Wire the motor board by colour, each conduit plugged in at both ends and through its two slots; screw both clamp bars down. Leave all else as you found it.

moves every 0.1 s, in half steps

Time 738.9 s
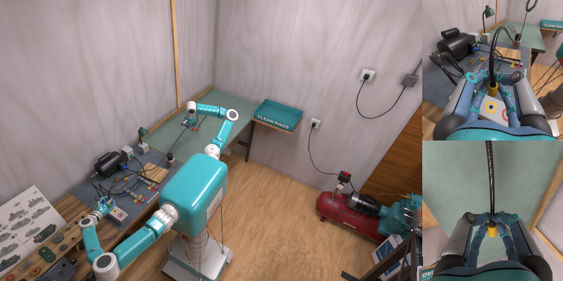C541 R469783620489595528483471594014t500489623i508500622m500517623r482500624e545750607 L364799462518524596571430504013t500510621i509500621m500483624r482500624e399770356

R520520498 L502540499504498500500
R509506500502502499500 L502514499
L502500499
hold
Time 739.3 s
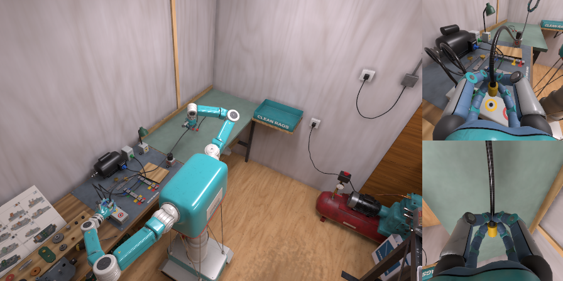C541 R471785620491595529485469594014t500489623i508500622m500517623r482500624e547750606 L364803462517523596571430504013t500510621i509500621m500483624r482500624e399774356

R500498500
hold
R502498499
hold
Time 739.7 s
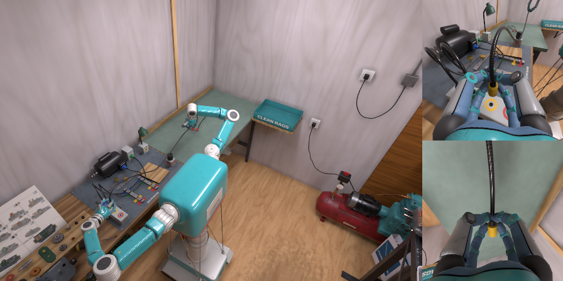C541 R471785620491595529484470594014t500489623i509500622m500517623r482500624e547750606 L364803462517523596571430504013t500510621i509500621m500483624r482500624e399774356

L500500500
L499518503502500499500
L497538504
R502498499 L497542502
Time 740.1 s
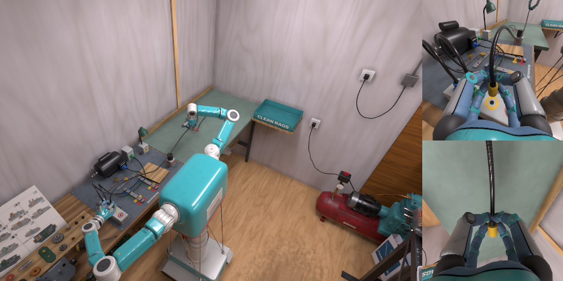C541 R471785620491595529484470594014t500489623i509500622m500517623r482500624e547750606 L363808462517522596570429504013t500510621i509500621m500483624r482500624e398778356

L498536501
L503528501
L502522499
R502496499 L502512499
